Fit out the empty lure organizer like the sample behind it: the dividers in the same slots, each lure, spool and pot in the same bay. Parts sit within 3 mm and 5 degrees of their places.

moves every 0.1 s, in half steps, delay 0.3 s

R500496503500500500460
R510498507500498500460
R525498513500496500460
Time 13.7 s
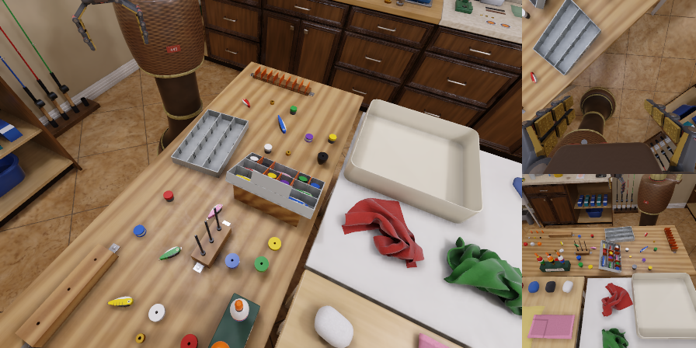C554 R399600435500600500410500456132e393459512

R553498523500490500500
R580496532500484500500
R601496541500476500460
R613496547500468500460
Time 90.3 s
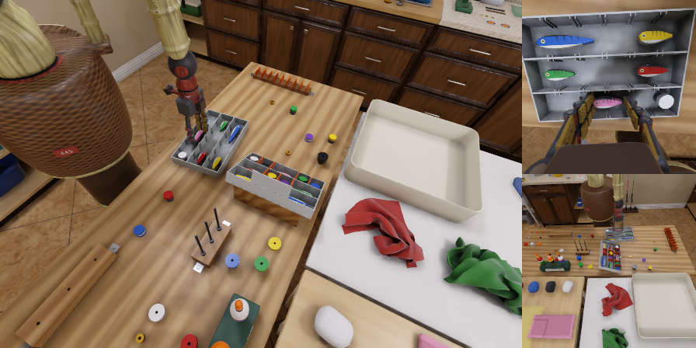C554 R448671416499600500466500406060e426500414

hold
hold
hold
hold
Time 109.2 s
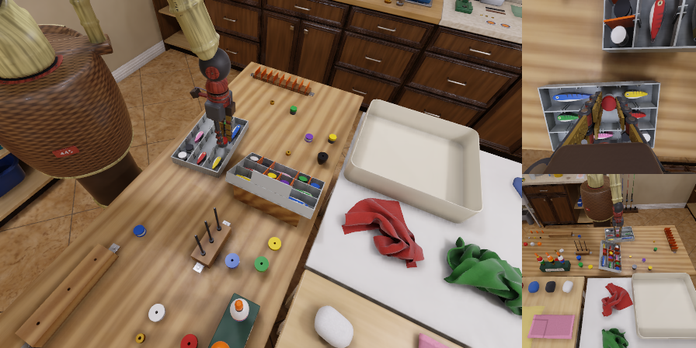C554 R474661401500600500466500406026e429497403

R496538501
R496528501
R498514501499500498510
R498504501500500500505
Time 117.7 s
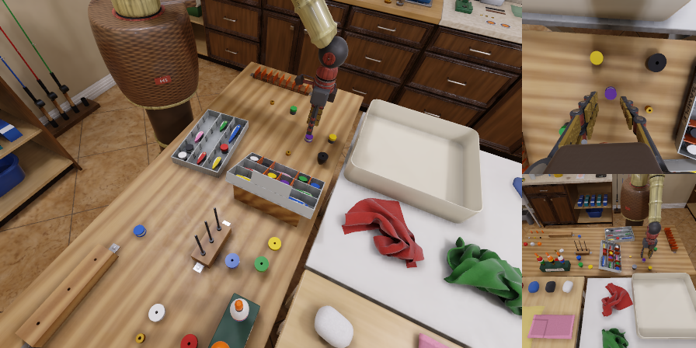C554 R555660423500600501466500406046e483521457

hold
hold
hold
R498496501
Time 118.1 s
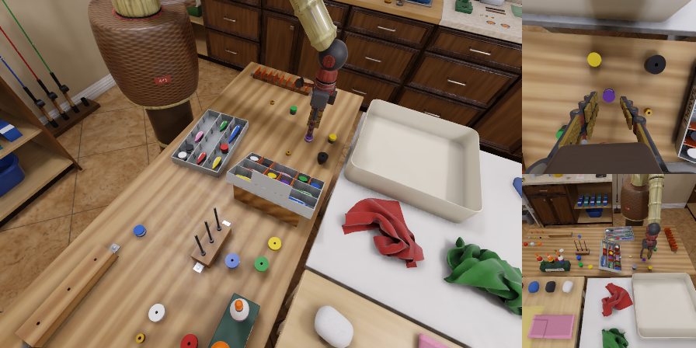C554 R556662421500600500466500406046e484523456

R500496503
hold
hold
hold
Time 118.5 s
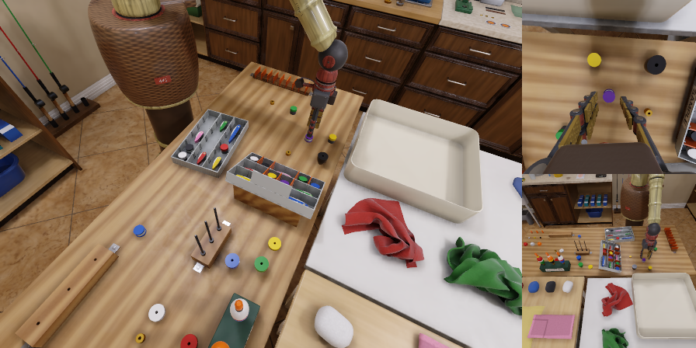C554 R556662421500600500466500406046e484523456

R496508501
R494522502
R494534502
R496534501
R496528501
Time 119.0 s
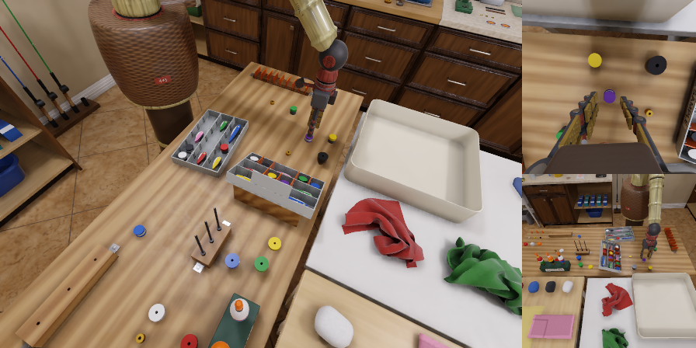C554 R556662421500600500466500406046e484524456

R497516500
hold
hold
R497494502500500500478
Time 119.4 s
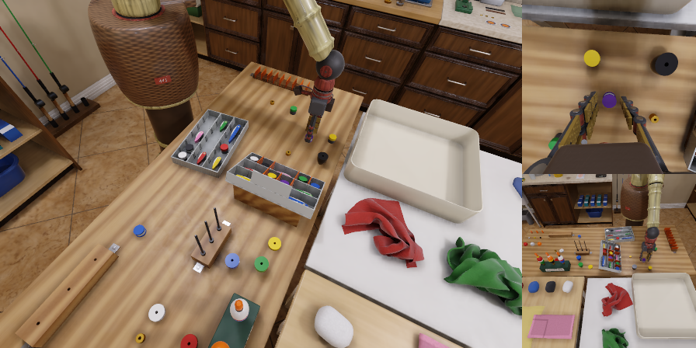C554 R556670421500600500466500406046e485529456

R497498502
hold
hold
hold
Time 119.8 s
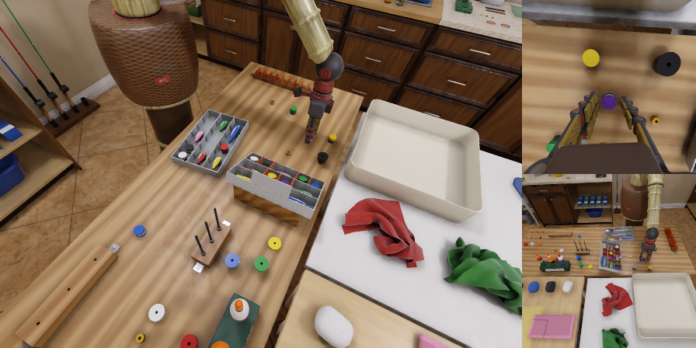C554 R556671421500600500466500406046e485530456

hold
hold
hold
R496496501500500500495
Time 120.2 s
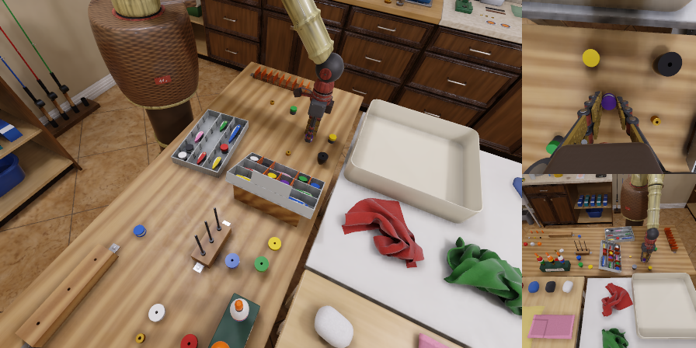C554 R556671421500600500466500406029e486530456

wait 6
R498478501
R497460502
R488440501
R473438501
R448442497
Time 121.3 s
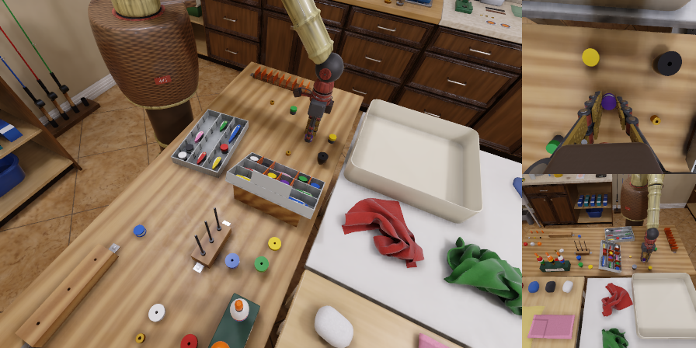C554 R556671421500600500466500406028e485530456

R419454496
R391470495
R372482494
R364492496
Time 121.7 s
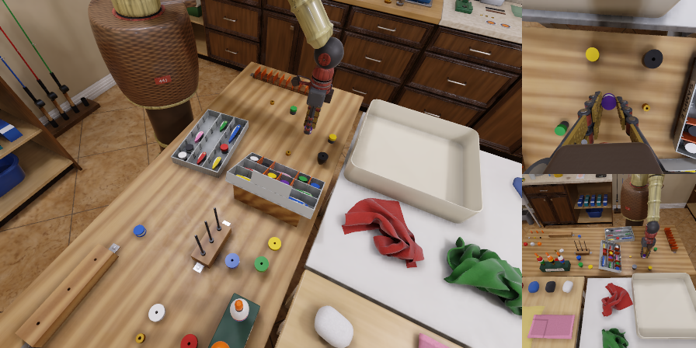C554 R551659421500600500466500406028e481518456

R364494496
R364496496
R364498496
R362498494
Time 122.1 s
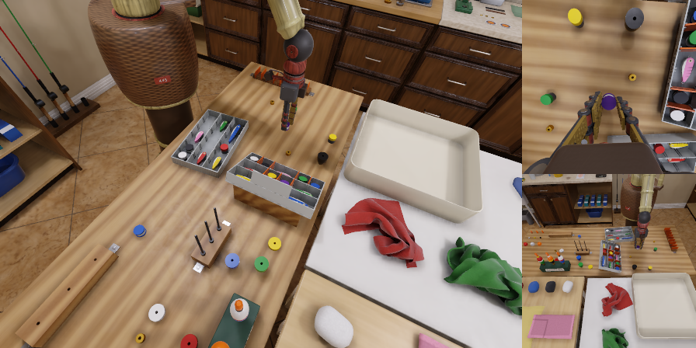C554 R527656420501600500466500406028e470504454

R362498494
R362498494
R366502496
R382508497
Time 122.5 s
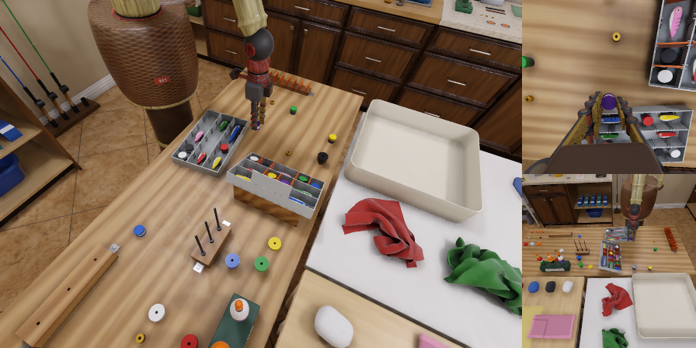C554 R500656419501600500466500406028e458495450

R405514497
R436520498
R463520498
R484514499
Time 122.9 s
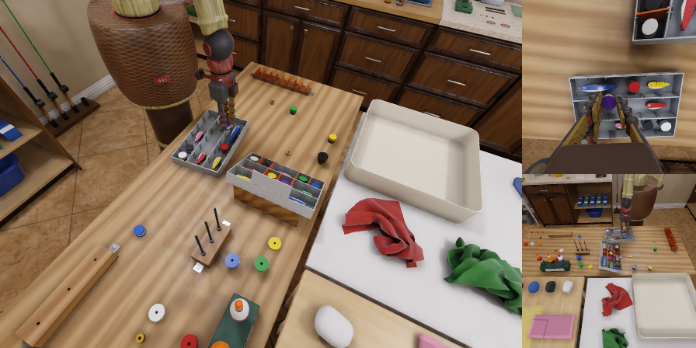C554 R473657418501600500466500406028e446490445

hold
hold
hold
hold
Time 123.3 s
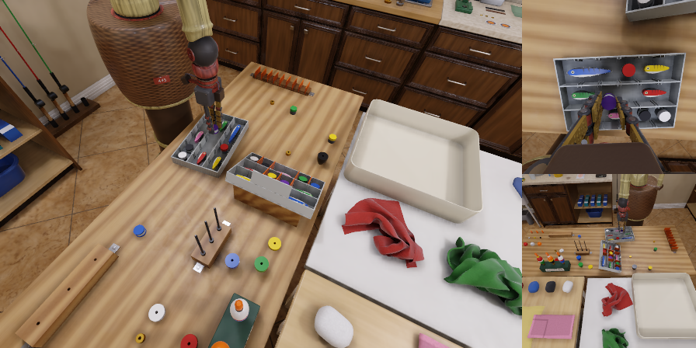C554 R464661417500600500466500406028e443493442

R497512500
R499528498
R499540498
R499538498499500498500
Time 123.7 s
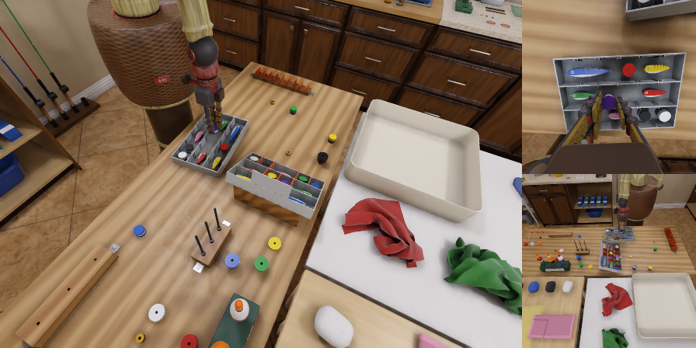C554 R464661417500600500466500406028e443493442

R497530502
R497516502499500498510
R498504501499500498505
hold
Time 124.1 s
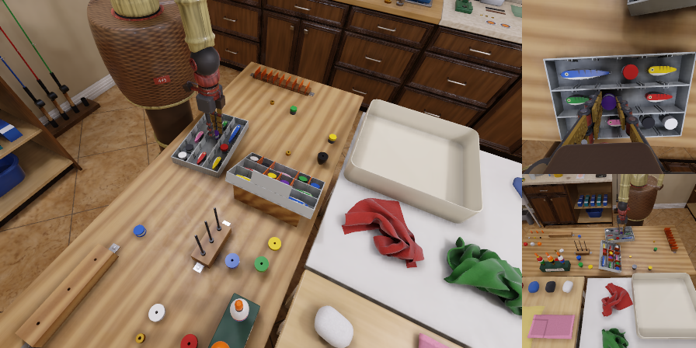C554 R465668416499600500466500406028e445499439

hold
hold
hold
hold
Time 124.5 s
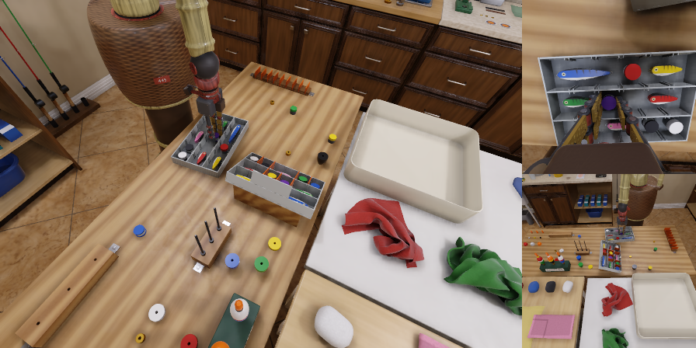C554 R465671417500600500466500406030e446501438

hold
R496480501
R497462500
R497444500
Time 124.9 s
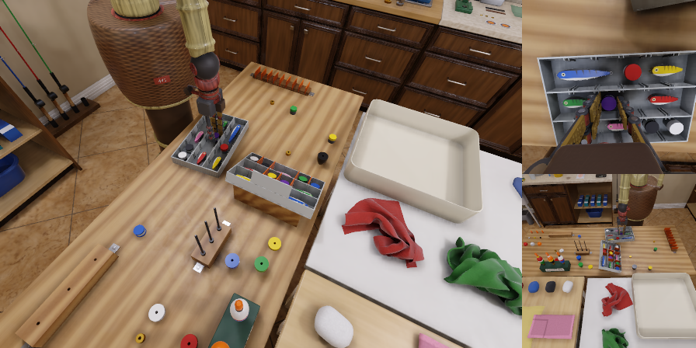C554 R465671417500600500466500406033e446501438

R501442502500500500512
R514454502
R535470503
R571482501
